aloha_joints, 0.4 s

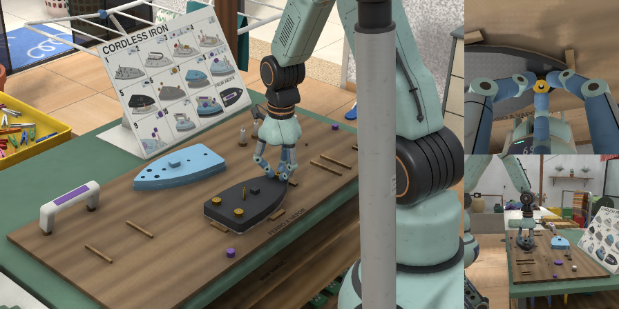R joints 17 20 126 5 27 112, 356 -113 62, 0 0 -100, -68 -73 0, 14, tips 0 -15 145, 13 7 146, -13 8 145. Torso joints 281. Base. Camera -476 990 912, 57 -65 -50, -75 -66 0
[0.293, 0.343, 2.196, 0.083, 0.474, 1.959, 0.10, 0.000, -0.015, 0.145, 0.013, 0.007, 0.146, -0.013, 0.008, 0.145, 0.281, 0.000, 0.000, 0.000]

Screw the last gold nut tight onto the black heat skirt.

[0.289, 0.340, 2.198, 0.074, 0.475, 2.819, 0.00, 0.000, -0.010, 0.143, 0.003, 0.005, 0.141, -0.004, 0.001, 0.140, 0.281, 0.000, 0.000, 0.000]
